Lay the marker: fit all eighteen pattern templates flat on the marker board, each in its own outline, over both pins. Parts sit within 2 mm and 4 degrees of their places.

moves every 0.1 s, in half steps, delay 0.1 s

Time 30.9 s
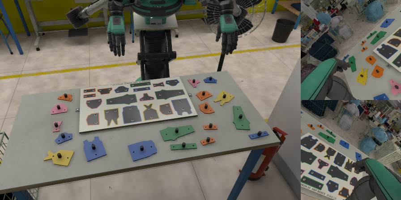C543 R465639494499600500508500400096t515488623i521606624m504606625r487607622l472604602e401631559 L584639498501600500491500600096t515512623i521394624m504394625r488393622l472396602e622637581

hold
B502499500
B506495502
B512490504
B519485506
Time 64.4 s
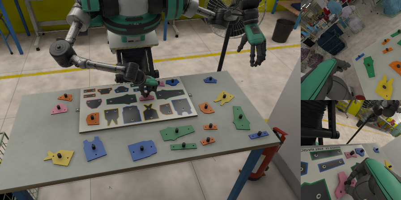C543 R494690467500600500568500573002t515534624i516558625m506545563r490543556l478541551e404638476 L606639474500600500473500596096t515512623i521394624m504394625r488393622l472396602e598637568

hold
hold
R500500500t501507498i501493498
Rt500502500i500498500
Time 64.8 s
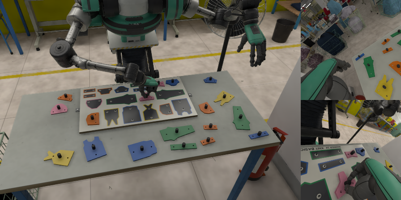C543 R494691467500600500568500573002t515534624i516558625m506545563r490543556l478541551e404638476 L606639474500600500473500596096t515512623i521394624m504394625r488393622l472396602e598637568

Rt500499500i500501500
Rt500499500i500501500
Rt500498500i500502500
R500498500t500498500i499503500
R498480500t500495500i499506500m500500502r500499502l500499501
R496460498500502500500t500497500m500499505r500498504l500499503
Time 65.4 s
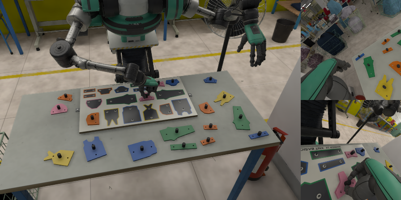C543 R494690467500600500568500573007t515531624i515561626m506545563r490543556l478541551e403638476 L606639474500600500473500596096t515512623i521394624m504394625r488393622l472396602e598637568

R487452488500508500500m500497506r500497505
R471462472500516500500t500499500i500502500m500500505r500499506l501499505
R444478441500532500500m500501504
R419492418500546500500m500501504r500500504l500500503e427480522
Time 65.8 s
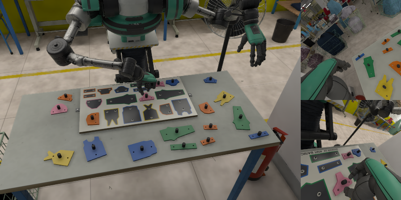C543 R490682463500600499573501568011t515528624i515566626m506543569r490541562l478540556e397635477 L606639474500600500473500596096t515512623i521394624m504394625r488393622l472396602e598637568

R404500404500554500500m500500502l500500502e422480529
R403500402500554500500m500500502r500500502l500500502e430482530
R405500402500554500500m500500502e442486530
R407500403500554500500r500500501e453486527
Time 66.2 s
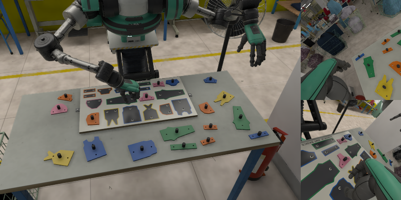C543 R469682442500600500595500532012t515528624i515566626m506544572r490541565l478540559e383631482 L605639474500600500473500596096t515512623i521394624m504394625r488393622l472396602e598637568

R405500402500556500500m500500502e461486526
R405500402500556500500l501499501e467486520
R404502404500554500500e476488515
R404500404498554500500
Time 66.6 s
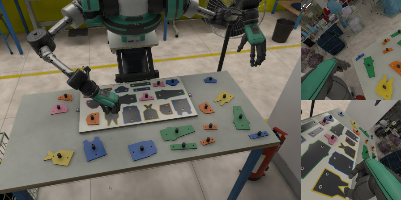C543 R452681424500600500600500498012t515528624i515566626m506544574r490540566l479539559e376628487 L606639474500600500473500596096t515512623i521394624m504394625r488393622l472396602e598637568

R407500403498554502500
R404500404500554502500
R407500403500554500500
R407500403498554500500
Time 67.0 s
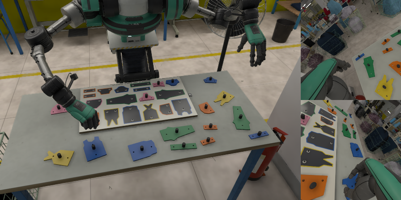C543 R432681405500600501592500460012t515528624i515566626m506544574r490540566l479539560e376628487 L606639474500600500473500596096t515512623i521394624m504394625r488393622l472396602e598637568

R407500403498554502500
R412502407498552502500e531488471
R432516428498542502500
R457530455498526502500
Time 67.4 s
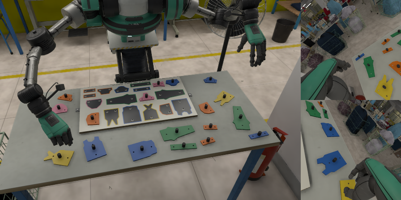C543 R412683384501600500569499427012t515528624i515566626m506544574r490540566l479539560e382626482 L606639474500600500473500596096t515512623i521394624m504394625r488393622l472396602e598637568

R482526480500512502500
R497510492
R502500498
hold
